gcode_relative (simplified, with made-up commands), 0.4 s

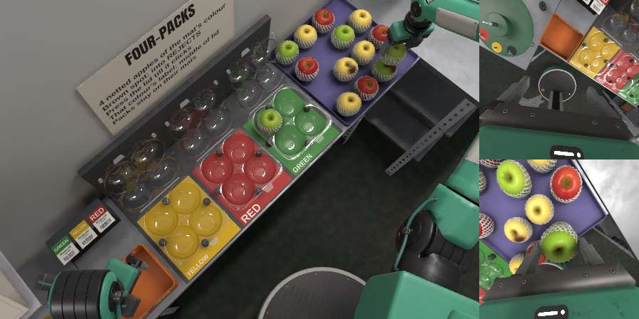R 239 -851 144, 7 -5 -100, -78 -62 -3, 73. L 576 72 406, 0 0 -100, 0 -100 0, 110. Base. Camera 380 -12 1193, 13 -29 -95, -92 -40 0

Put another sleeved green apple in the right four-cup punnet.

T1 G91 G1 X38.8 Y72.6 Z-1.1 A-0.4 B0.8 C15.8 S69.5
T2 G91 G1 X-0.2 Y0.6 Z0.1
